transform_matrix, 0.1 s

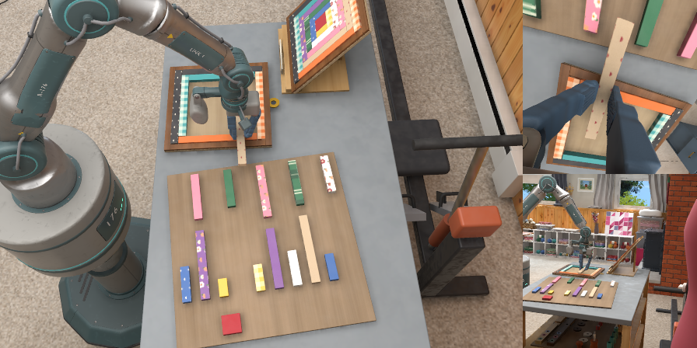R 458 247 63, -5 -3 -100, -97 -25 6, 20. Base. Camera 693 -458 1163, -12 47 -88, 98 18 -4
matrix: 0.252 -0.966 -0.053 0.458 -0.968 -0.251 -0.029 0.247 0.014 0.059 -0.998 0.063; gripper: 0.020
base: 0.000 0.000 0.000

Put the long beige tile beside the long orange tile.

matrix: 0.239 -0.970 -0.051 0.449 -0.971 -0.239 -0.017 0.302 0.004 0.053 -0.999 0.062; gripper: 0.014
